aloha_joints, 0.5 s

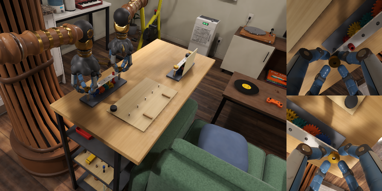R joints 40 91 -97 128 86 -84 -166, 505 -91 98, -1 0 -100, -27 -96 0, 33, tips 0 -26 179, 26 0 179, 0 27 179, -27 0 179. L joints 50 88 -96 128 85 -86 165, 525 160 97, -1 0 -100, -6 -100 0, 33, tips 0 26 179, 27 0 179, 0 -27 179, -26 0 179. Torso joints 333. Camera 1039 -658 703, -30 71 -64, 88 47 11
[0.865, 1.542, -1.678, 2.237, 1.481, -1.509, 2.886, 0.17, 0.000, 0.026, 0.179, 0.027, 0.000, 0.179, 0.000, -0.027, 0.179, -0.026, 0.000, 0.179, 0.706, 1.583, -1.701, 2.242, 1.500, -1.461, -2.895, 0.17, 0.000, -0.026, 0.179, 0.026, 0.000, 0.179, 0.000, 0.027, 0.179, -0.027, 0.000, 0.179, 0.333]

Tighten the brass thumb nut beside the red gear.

[0.864, 1.546, -1.680, 2.243, 1.476, -1.509, 2.818, 0.13, 0.000, 0.024, 0.178, 0.021, 0.000, 0.179, 0.000, -0.020, 0.179, -0.023, 0.000, 0.178, 0.702, 1.582, -1.702, 2.245, 1.494, -1.468, -2.813, 0.06, 0.000, -0.022, 0.178, 0.020, 0.000, 0.178, 0.000, 0.019, 0.179, -0.022, 0.000, 0.178, 0.333]
